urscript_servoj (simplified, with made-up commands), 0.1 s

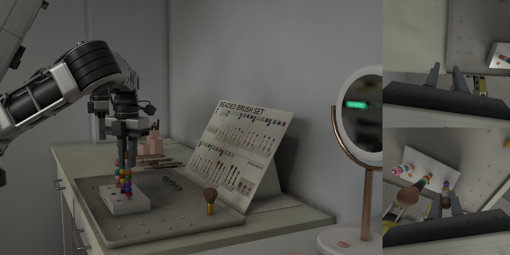R joints 123 25 -109 105 -62 80 29, 387 -63 888, 0 0 -100, 70 -72 0, 18. L joints 126 65 -107 120 -69 97 -130, 353 266 907, 0 0 -100, -7 -100 0, 30. Torso joints 241. Base. Camera 227 -1116 1147, 30 94 -16, 95 -30 0
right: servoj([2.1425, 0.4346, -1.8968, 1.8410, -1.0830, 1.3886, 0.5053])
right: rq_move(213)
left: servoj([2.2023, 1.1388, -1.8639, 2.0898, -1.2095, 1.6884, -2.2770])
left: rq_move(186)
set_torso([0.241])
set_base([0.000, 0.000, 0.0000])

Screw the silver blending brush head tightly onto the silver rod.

right: servoj([2.2056, 0.4141, -1.9706, 1.8409, -1.0301, 1.3336, 0.9357])
right: rq_move(255)
set_base([0.000, 0.000, -0.0004])
